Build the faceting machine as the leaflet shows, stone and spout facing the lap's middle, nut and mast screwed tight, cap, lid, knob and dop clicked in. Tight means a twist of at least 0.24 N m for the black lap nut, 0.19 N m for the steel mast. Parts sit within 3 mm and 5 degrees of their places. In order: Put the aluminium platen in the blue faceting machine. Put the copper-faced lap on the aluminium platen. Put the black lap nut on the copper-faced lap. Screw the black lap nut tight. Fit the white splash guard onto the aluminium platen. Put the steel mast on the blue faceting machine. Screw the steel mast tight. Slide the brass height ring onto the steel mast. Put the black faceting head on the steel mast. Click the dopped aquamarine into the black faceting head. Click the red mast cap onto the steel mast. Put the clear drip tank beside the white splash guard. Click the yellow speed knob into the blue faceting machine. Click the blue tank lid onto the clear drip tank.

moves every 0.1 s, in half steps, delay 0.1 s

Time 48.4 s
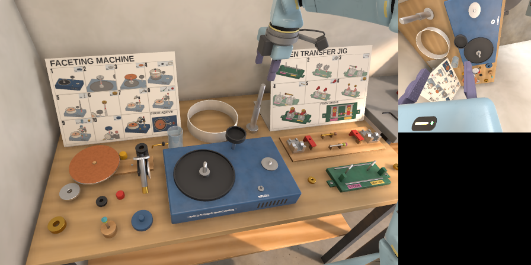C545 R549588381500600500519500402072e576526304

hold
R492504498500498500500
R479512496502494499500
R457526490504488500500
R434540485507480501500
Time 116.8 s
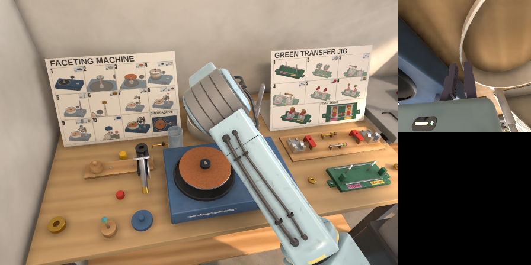C545 R520664408500600499508501600013e511574338

R501520497
R499510498500500500487
R499504498
hold
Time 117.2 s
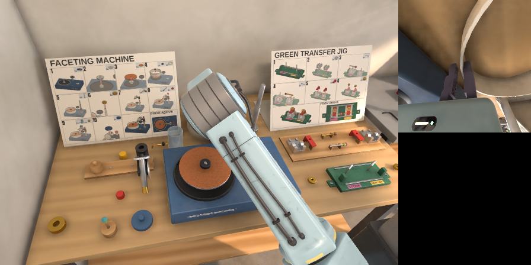C545 R521668407501600500508500600005e511575338

hold
hold
hold
R500498500
R502494499
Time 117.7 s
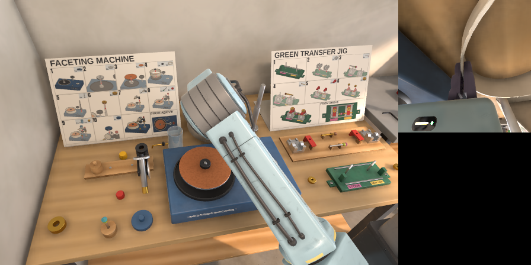C545 R521668407501600500508500600003e511575338

R502484499
R501466497501498502500
R500444496503496501500
R504418491502492499500
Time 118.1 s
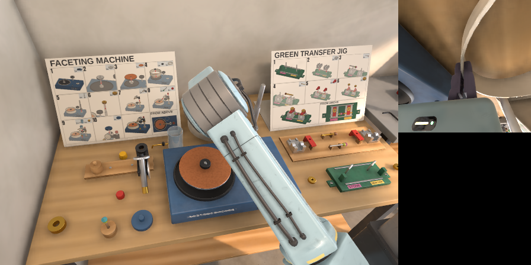C545 R521663406500600500507500600003e512570336

R506402485500486500500
R506390483500484500500
R509384479502480499500
R509400472502474499500
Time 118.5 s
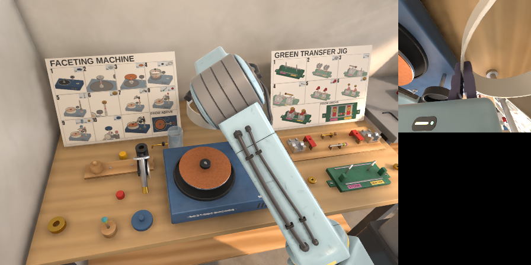C545 R522641403500600500496500600003e517556327

R510424465500468500500
R511456459499462498500
R515478453500456500500
R514492448500452500500
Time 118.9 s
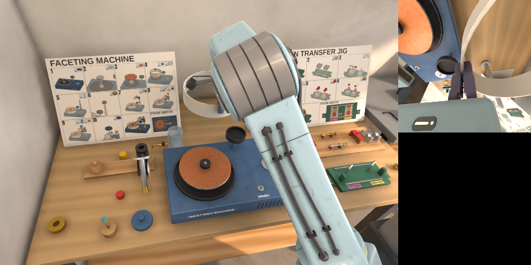C545 R524628395500600500471500596003e523545318

R515498445500452500500
R515500445502450499500
R518498446500450500500
R518498446500450500500
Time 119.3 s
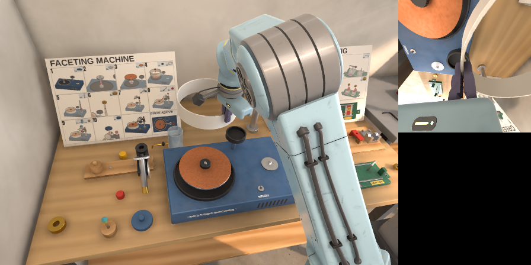C545 R528627383500600500437500578003e531537310

R517500444500452500500
R515500445500452500500
R515498445501450502500
R516498447501450502500
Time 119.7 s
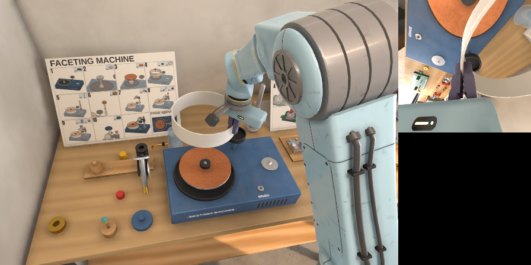C545 R531627371500600500413500549003e539531302

R517502449500454500500
R515516453500458500500
R512534461500464500500
R506554474500476500500
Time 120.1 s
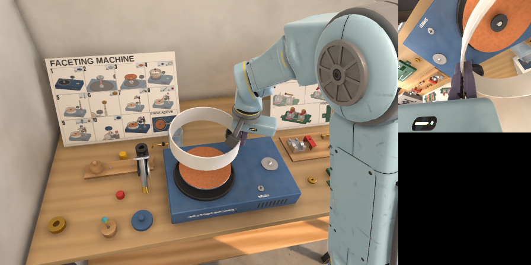C545 R534630360499600500401499517003e544528298

R503570485500488500500
R502570495500494500500
R502556499
R500534500501500502500
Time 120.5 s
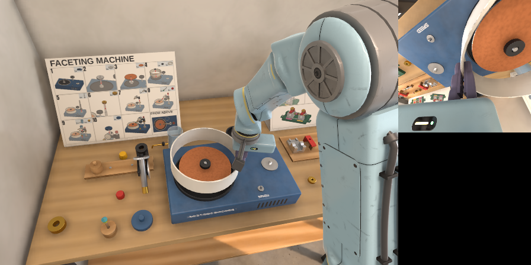C545 R535644358500600500400500507003e540532305

R498514501
R500504500
R500502500
hold
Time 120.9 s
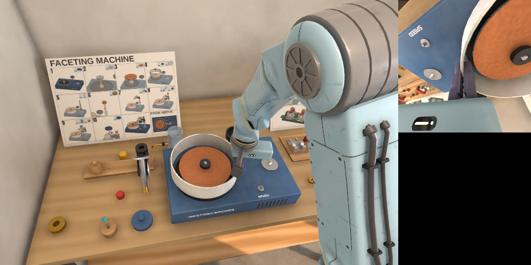C545 R535647358500600500400500507003e539532307

hold
hold
R500502500
R500504500
R502508499498500501500
